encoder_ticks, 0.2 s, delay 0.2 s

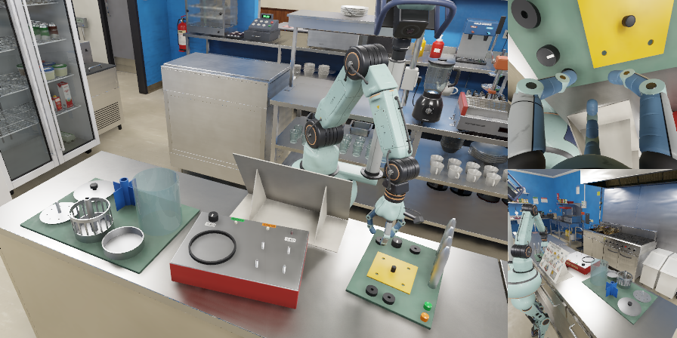R joints -46 22 120 -6 36 102, 291 299 84, 0 -1 -100, 63 -78 1, 49, tips 0 -33 147, 28 17 146, -28 16 146. Torso joints 318. Base. Camera 1302 254 852, -80 -33 -50, -40 91 3
1527,2297,3408,1981,2457,3205,49,0,-33,147,28,17,146,-28,16,146,318,0,0,2048

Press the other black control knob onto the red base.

1415,2322,3411,1976,2435,3443,49,0,-32,146,28,16,146,-29,16,145,318,0,0,2048
